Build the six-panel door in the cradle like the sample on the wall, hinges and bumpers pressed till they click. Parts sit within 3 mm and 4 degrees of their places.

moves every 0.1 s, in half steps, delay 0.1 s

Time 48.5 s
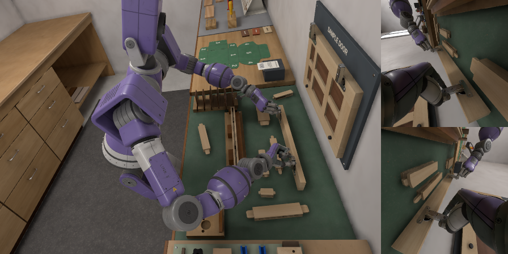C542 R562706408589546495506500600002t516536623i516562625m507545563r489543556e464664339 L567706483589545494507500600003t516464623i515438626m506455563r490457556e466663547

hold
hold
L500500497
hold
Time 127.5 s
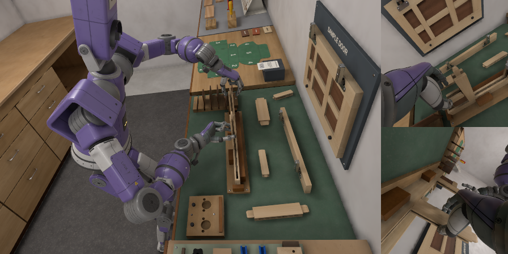C542 R510691441599510496504501600029t514524624i523567625m506567625r490544556e433669351 L516681495494600492401495509036t515479625i524428625m506428625r490460566e445637559

Rt500499500i500501500m499500500 L501492541502498499500t500492499i499503500m500503500r500500499
Rm500501500 L500490555500496497500t500498500i500501500m500502500r499500500
Rt500499500i500502500m500502500 L499492569500496497500t500496499i500501500r499500500
R496500501t500499500i500502500m500502500 L496498578502496499500t501488497i499505499m500505498r500500498
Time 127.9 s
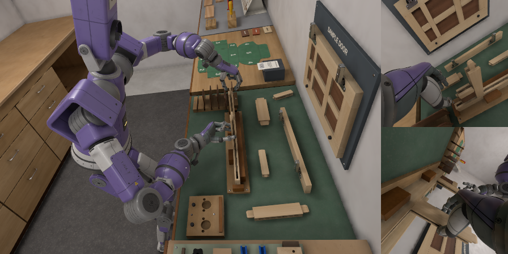C542 R510691441599510496504501600033t514521624i523569626m506569625r490544556e433669351 L516679505496600492400496507030t515474624i524430625m506430625r490460566e440633562

R483498502t500497500i500504500m500504500 L494506585503498497500t500499500i500499500m500501500r501500500
R467496502t500491500i500509500m500510500r500498504 L489516586503498497500t500493498i500504499m500504499r501500499
R452492496503502503500i500509500m500510500r500497506 L484526580504498499500t499507502i501499501m500499502r500500502
R441488490505506509500t501495500r500497507 L480536578504500499500m500499501r500500501
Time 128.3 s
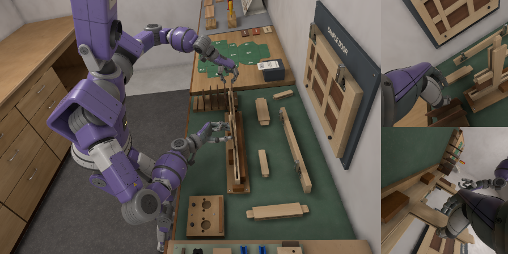C542 R503690441599511496504500600049t514514624i523578626m506578625r490541559e430669349 L514682525497600495400498505020t515468623i524433625m506433624r490460565e427623569

R447480472513514521500r500499505 L479546568506502498500i500499501
R458472452519522531500r500500504 L482552558507502496500
R477466430521524537500e486458454 L486554541506502498500
R498464418523526539500i501500500e495440446 L493550522504502499500
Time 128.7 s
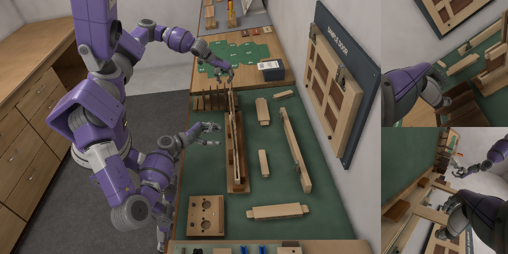C542 R494686431593533486518490598053t515513624i523580626m506581625r490540565e425664342 L510693538499600499400499507028t515474625i524432626m506431625r490460566e422619570

R524462411523526539500 L498540507
R540464412523528539500 L498528501502500499500
R548470421521528537500 L500514500
R547474433520526536500
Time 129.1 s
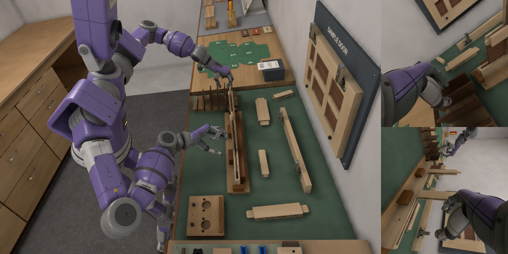C542 R499680414578558477539483591053t515513624i524580626m506581625r490541566e425653333 L509699539500600500400500507028t515474625i524432626m506431625r490460566e422621570

R541478446520524533500
R534482460519522528500
R525490473515518521500
R514494483509512513500
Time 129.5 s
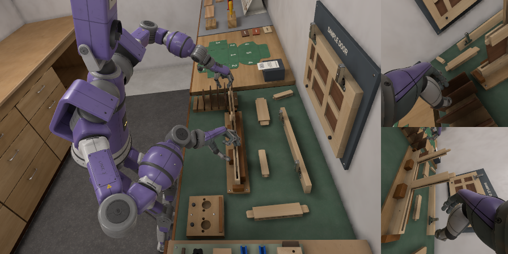C542 R507676403559577475557482580053t515513624i524580626m506581625r490541566e428643330 L510699539500600500400500507028t515474625i524432626m506431625r490460566e423621570

R505498490
hold
R500500500500500500500
hold
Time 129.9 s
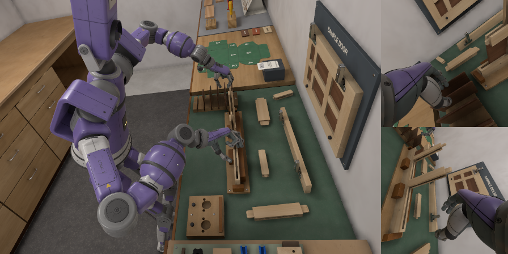C542 R508676401554580475561483577053t515513624i524580626m506581625r490541566e429641329 L510699539500600500400500507028t515474625i524432626m506431625r490460566e423621570

hold
hold
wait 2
L500516500t500494500i500505500m500505500
L500530500
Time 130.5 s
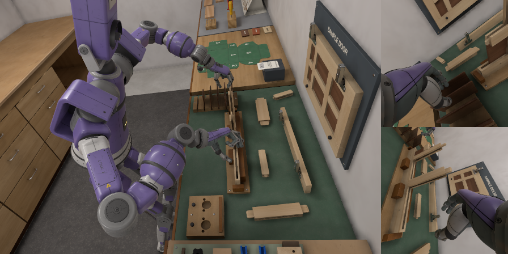C542 R508676401554580475561483577053t515513624i524580626m506581625r490541566e429641329 L510699539500600500400500507028t515474625i524432626m506431625r490460566e423622570

L499536498t500494500i500506500m500505500
L500532500t500495500i500506500m500505500
L500518500t500495500i500506500m500505500
Lt500495500i500506500m500505500
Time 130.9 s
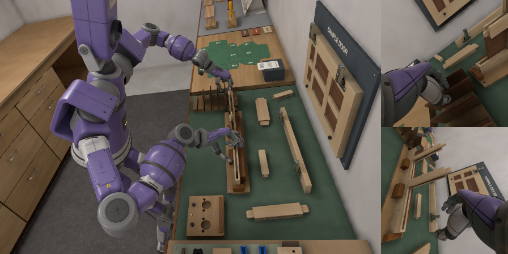C542 R508676401554580475561483577053t515513624i524580626m506581625r490541566e429641329 L510706539500600500400500507013t515467625i524439626m506438625r490460566e424625569

Lt500495500i500506500m500505500
Lt500495500i500506500m500505500
Lm500505500
Lt500499499i499501499m500506499
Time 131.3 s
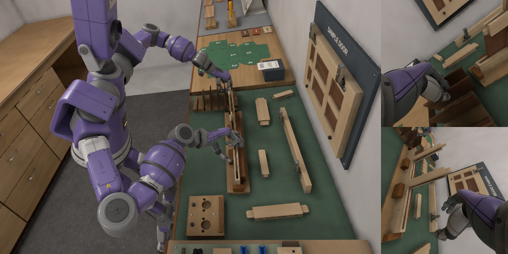C542 R508676401554580475561483577053t515513624i524580626m506581625r490541566e429641329 L510706539500600500400500507004t515463625i524445626m506444626r490460566e424625569

L500502500t501492497i499505498m500502498
Lt501485495i498507497m500504497r500500498
Lt502478492i498510496m499506496r500500497
Lm499507496
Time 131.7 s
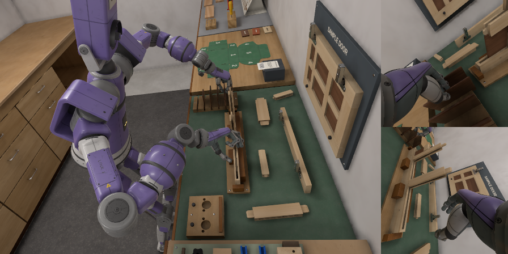C542 R508676401554580475561483577053t515513624i524580626m506581625r490541566e429641329 L510706539500600500400500507002t515462625i524446626m507445625r490460565e424625569

L500498500r500500497
L500482500t502481493r500500497
L500462500
L500438500r500500497
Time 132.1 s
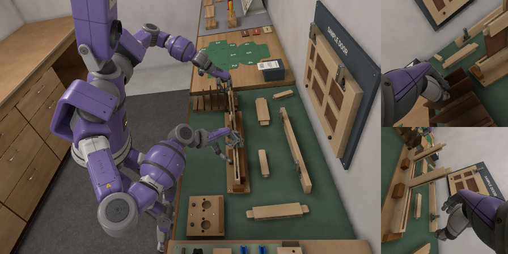C542 R508676401554580475561483577053t515513624i524580626m506581625r490541566e429641329 L510705539500600500400500507001t515461625i524446626m506445625r490460561e424624569

L500416497
L495400485m499508496r500499497
L492392470500498503500
L487402445501496504500
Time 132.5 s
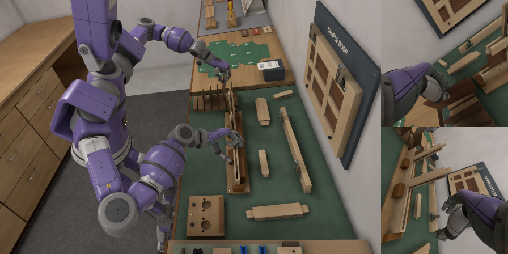C542 R508676401554580475561483577053t515513624i524580626m506581625r490541566e429641329 L509685537500600500400500507001t514461625i524446626m506445625r490459558e420615571

L484412427504496505500r500499499
L482416412505496503500
L484420408507494502500e561540485
L484424405507492502500r499499499
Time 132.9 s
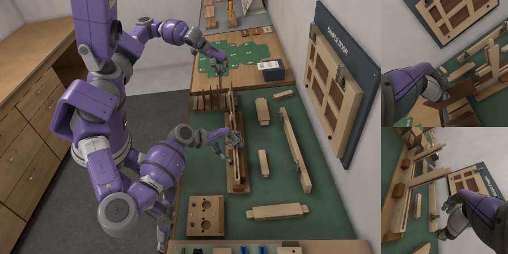C542 R508676401554580475561483577053t515513624i524580626m506581625r490541566e429641329 L505665520498600503400497503001t514461625i524446626m505445625r490458557e427620569

L487426403507492502500
L489432399506494500500
L491436394507494499500e631516422
L495442393506494498500e621474417
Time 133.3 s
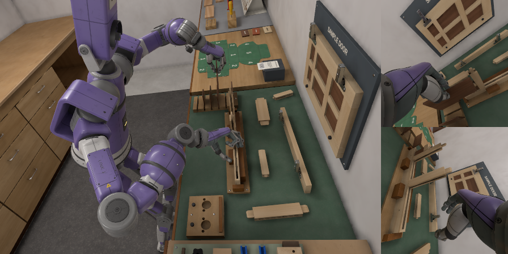C542 R508676401554580475561483577053t515513624i524580626m506581625r490541566e429641329 L502652502497600508400497499001t514461625i524446626m505445625r489457556e445627561

L499446392503498497500e602438420
L508456390499502496500e581424425
L517466391495506494500e562422431
L531486404486514493500e535450454
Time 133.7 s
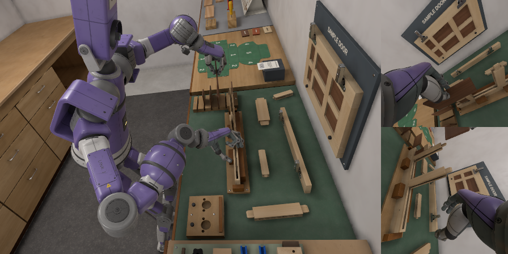C542 R508676401554580475561483577053t515513624i524580626m506581625r490541566e429641329 L503639475500600510400501497001t514461625i524446626m505445625r489457556e471612540

L542508427482520494500e517498474
L541518459486514496500e508518491
L532524485493506498500e502520499
L519518497e498512504
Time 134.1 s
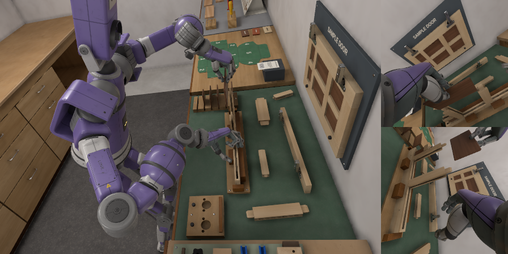C542 R508676401554580475561483577053t515513624i524580626m506581625r490541566e429641329 L510640462504600501400504507001t514461625i524446626m505445625r489457556e474612536

hold
L501502502499500498500
hold
hold
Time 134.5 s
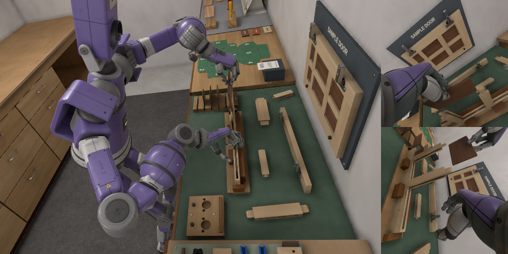C542 R508676401554580475561483577053t515513624i524580626m506581625r490541566e429641329 L513642462505600500400505507001t514461625i524446626m505445625r489457556e473614536

hold
L500500500498496501500
L500500500497490505500
L500504500498490507500
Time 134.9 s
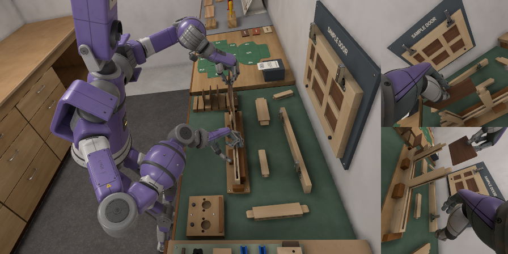C542 R508676401554580475561483577053t515513624i524580626m506581625r490541566e429641329 L513643462504600499400504505001t514461625i524446626m505445625r489457556e473614536

L500508500498494504500
L500512500
L500512500
L500510500
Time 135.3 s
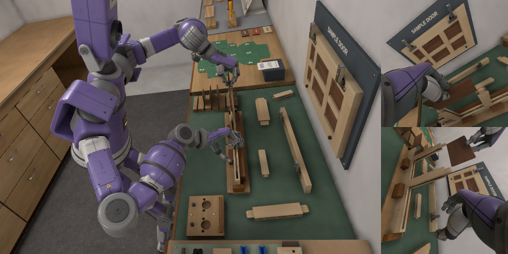C542 R508676401554580475561483577053t515513624i524580626m506581625r490541566e429641329 L513644462501600498400501501001t514461625i524446626m505445625r489457556e474614536

L499510498
L499510498t503481493i497511496
L500510500
L501512502
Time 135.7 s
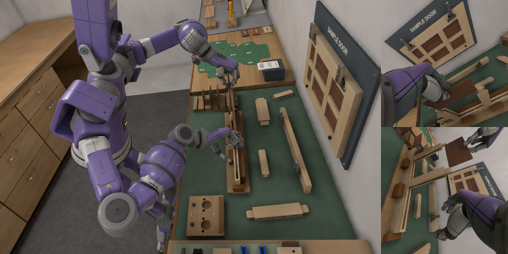C542 R508676401554580475561483577053t515513624i524580626m506581625r490541566e429641329 L512647461501600498400501501001t514461625i524446626m505445625r489457556e474616536

L500512500
L500512500
L500510500
L500510500
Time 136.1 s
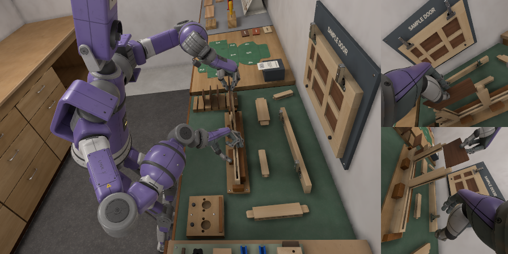C542 R508676401554580475561483577053t515513624i524580626m506581625r490541566e429641329 L513649461501600498400501501001t514461625i524446626m505445625r489457556e474617536

L500510500
L500512500
L500512500
L500508500
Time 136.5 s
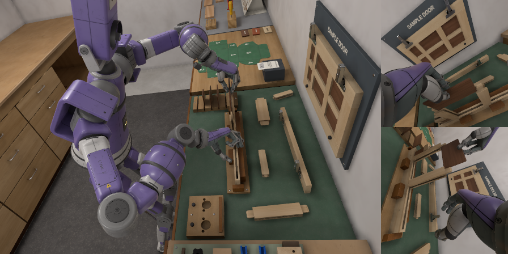C542 R508676401554580475561483577053t515513624i524580626m506581625r490541566e429641329 L513652461501600498400501501001t514461625i524446626m505445625r489457556e474618536

hold
hold
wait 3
L500514500503498500500
L500532500
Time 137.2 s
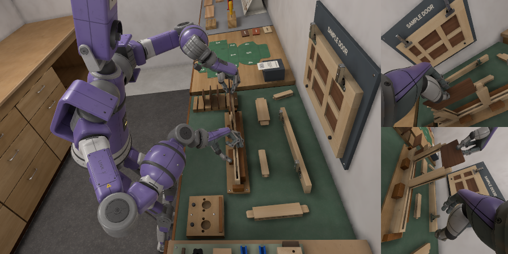C542 R508676401554580475561483577053t515513624i524580626m506581625r490541566e429641329 L513653462501600498400501501001t514461625i524446626m505445625r489457556e473619536

L502550499
L502560499
L500566500e494526502
L498568501
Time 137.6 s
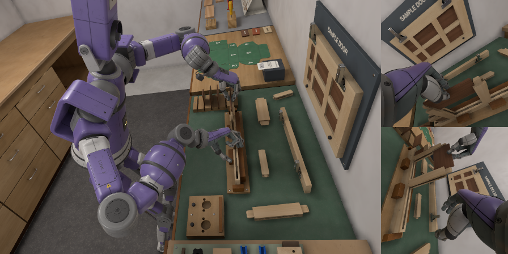C542 R508676401554580475561483577053t515513624i524580626m506581625r490541566e429641329 L513666461501600499400501500001t514461625i524446626m505445625r489457556e473625536

L500566500
L500570500
L500566500
L500566500
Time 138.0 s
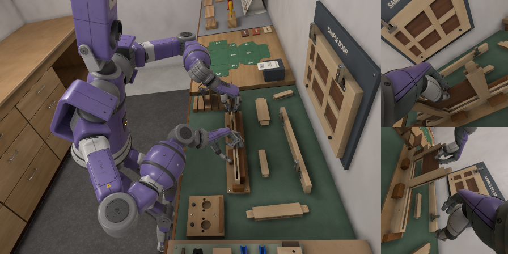C542 R508676401554580475561483577053t515513624i524580626m506581625r490541566e429641329 L513679461501600499400501500001t514461625i524446626m505445625r489457556e471631536

L500562500e495524497
L500558500e495520497
L500542500
L500528500
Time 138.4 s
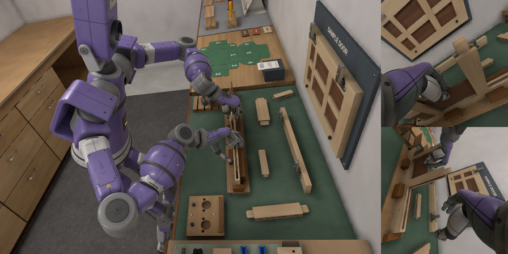C542 R508676401554580475561483577053t515513624i524580626m506581625r490541566e429641329 L513692461501600499400501500001t514461625i524446626m505445625r489457556e470637536

hold
L499504498
Lm500507497
hold
hold
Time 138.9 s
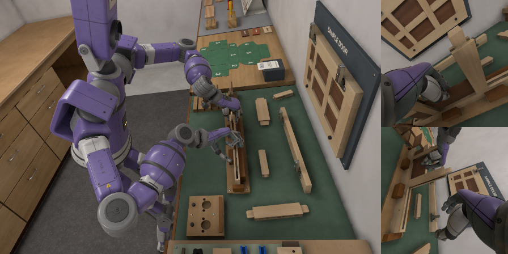C542 R508676401554580475561483577053t515513624i524580626m506581625r490541566e429641329 L513694461501600499400501500001t514461625i524446626m506445625r489457556e469639535

R504498502504502505500 Lt502490497i498506498m500504498
R507496505509506508500 L500500500501500502500t500501500i500501500m499500500
R512492508512508511500 Li500499500m500499500
R516490510516510515500 Lt500501500i500498500m500498500
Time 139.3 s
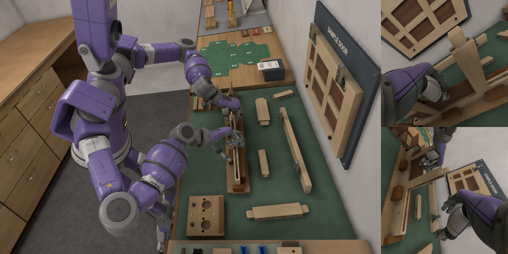C542 R509675402549584478565482574053t515513624i524580626m506581625r490541566e431641330 L513694461501600500400501500004t514464625i524446626m505444625r489457556e470639535

R520490511521514519500 Lt500501500i500497500m500498500
R520488514524516522500 L500498500t500502500i500497500m500497500
R519488513523514520500 L498482501t501508500i500491500m500492500r500501504
R516490510519512516500 L500460500i500491499r500501505
